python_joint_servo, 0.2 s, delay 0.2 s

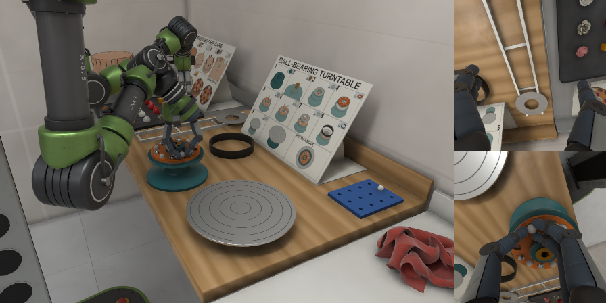R joints -43 -17 132 -38 -99 -119, 326 -84 103, 0 0 -100, -86 50 0, 5, tips 0 -12 145, 12 12 147, -12 9 146. L joints 0 10 109 -36 -98 -126, 533 281 131, 0 -1 -100, 42 91 -1, 126, tips 0 86 139, 12 -85 140, -12 -85 140. Torso joints 662. Base. Camera -58 -837 522, 51 73 -45, 82 -57 0
right.servo_j([-0.752, -0.298, 2.312, -0.672, -1.734, -2.073])
right.gripper.move(0.005)
right.move_thumb(0.000, -0.012, 0.145)
right.move_index(0.012, 0.012, 0.147)
right.move_middle(-0.012, 0.009, 0.146)
left.servo_j([-0.006, 0.180, 1.900, -0.624, -1.712, -2.206])
left.gripper.move(0.126)
left.move_thumb(0.000, 0.086, 0.139)
left.move_index(0.012, -0.085, 0.140)
left.move_middle(-0.012, -0.085, 0.140)
torso.move(0.662)
base.move(0.000, 0.000, 0.000)

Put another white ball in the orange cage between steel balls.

right.gripper.move(0.015)
right.move_thumb(0.000, -0.016, 0.145)
right.move_index(0.012, 0.018, 0.147)
right.move_middle(-0.012, 0.014, 0.146)
left.move_middle(-0.012, -0.085, 0.141)
